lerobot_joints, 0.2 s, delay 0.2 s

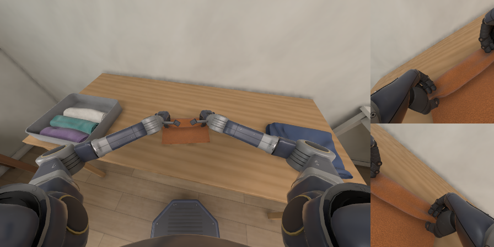R joints 41 60 -98 91 18 -54 70, 574 -102 840, 18 10 -98, 98 4 18, 19, tips 15 30 125, 21 63 126, 4 64 125, -12 64 122, -28 66 110. L joints 42 58 -98 93 16 -57 69, 566 103 840, 18 -9 -98, -98 2 -18, 19, tips 15 -30 125, 21 -64 125, 4 -64 125, -12 -64 122, -28 -66 109. Torso joints 571. Base. Head 0 52. Camera 109 0 1426, 62 0 -79, 0 -100 0
{"right_j1.pos": 40.8, "right_j2.pos": 60.4, "right_j3.pos": -98.5, "right_j4.pos": 91.4, "right_j5.pos": 18.4, "right_j6.pos": -54.2, "right_j7.pos": 69.6, "right_grip.pos": 20, "right_thumb_x.pos": 15.0, "right_thumb_y.pos": 29.6, "right_thumb_z.pos": 124.7, "right_index_x.pos": 20.9, "right_index_y.pos": 63.4, "right_index_z.pos": 125.6, "right_middle_x.pos": 3.7, "right_middle_y.pos": 64.0, "right_middle_z.pos": 125.2, "right_ring_x.pos": -12.2, "right_ring_y.pos": 64.0, "right_ring_z.pos": 121.7, "right_little_x.pos": -27.8, "right_little_y.pos": 65.6, "right_little_z.pos": 109.5, "left_j1.pos": 41.9, "left_j2.pos": 58.1, "left_j3.pos": -97.6, "left_j4.pos": 93.3, "left_j5.pos": 16.3, "left_j6.pos": -56.7, "left_j7.pos": 69.3, "left_grip.pos": 19, "left_thumb_x.pos": 14.9, "left_thumb_y.pos": -30.0, "left_thumb_z.pos": 124.5, "left_index_x.pos": 21.1, "left_index_y.pos": -63.6, "left_index_z.pos": 125.5, "left_middle_x.pos": 4.1, "left_middle_y.pos": -63.6, "left_middle_z.pos": 125.0, "left_ring_x.pos": -12.2, "left_ring_y.pos": -64.0, "left_ring_z.pos": 121.8, "left_little_x.pos": -27.6, "left_little_y.pos": -65.9, "left_little_z.pos": 109.4, "t1.pos": 571.3, "forward.pos": 0.0, "left.pos": 0.0, "turn_left.pos": 0.0, "pan.pos": -0.1, "tilt.pos": 51.7}

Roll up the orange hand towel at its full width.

{"right_j1.pos": 38.0, "right_j2.pos": 64.3, "right_j3.pos": -96.2, "right_j4.pos": 88.9, "right_j5.pos": 31.0, "right_j6.pos": -56.7, "right_j7.pos": 63.9, "right_grip.pos": 28, "right_thumb_x.pos": 14.7, "right_thumb_y.pos": 26.4, "right_thumb_z.pos": 124.4, "right_index_x.pos": 20.9, "right_index_y.pos": 68.4, "right_index_z.pos": 125.6, "right_middle_x.pos": 4.7, "right_middle_y.pos": 68.0, "right_middle_z.pos": 125.2, "right_ring_x.pos": -12.3, "right_ring_y.pos": 66.6, "right_ring_z.pos": 121.7, "right_little_x.pos": -27.8, "right_little_y.pos": 69.0, "right_little_z.pos": 109.5, "left_j1.pos": 39.3, "left_j2.pos": 61.8, "left_j3.pos": -95.0, "left_j4.pos": 90.9, "left_j5.pos": 28.6, "left_j6.pos": -59.2, "left_j7.pos": 63.8, "left_grip.pos": 25, "left_thumb_x.pos": 15.0, "left_thumb_y.pos": -27.7, "left_thumb_z.pos": 124.5, "left_index_x.pos": 21.1, "left_index_y.pos": -65.9, "left_index_z.pos": 125.5, "left_middle_x.pos": 4.1, "left_middle_y.pos": -66.4, "left_middle_z.pos": 125.0, "left_ring_x.pos": -12.2, "left_ring_y.pos": -66.3, "left_ring_z.pos": 121.8, "left_little_x.pos": -27.6, "left_little_y.pos": -68.2, "left_little_z.pos": 109.4, "t1.pos": 571.2, "forward.pos": 0.1, "left.pos": 0.0, "turn_left.pos": 0.0, "pan.pos": 0.0, "tilt.pos": 51.7}
